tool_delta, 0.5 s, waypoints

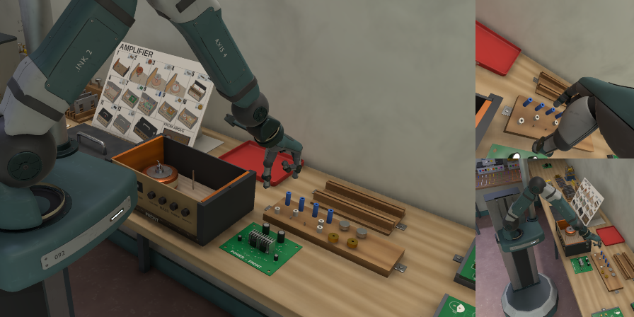R 134 582 987, 1 100 1, 84 -2 54, 47, tips 15 3 125, 15 86 126, 6 44 74. Base. Camera 722, 2 48 88, 100 -5 0

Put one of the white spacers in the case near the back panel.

R419551553495497513473t500518500i500480500m500500500 B500500500
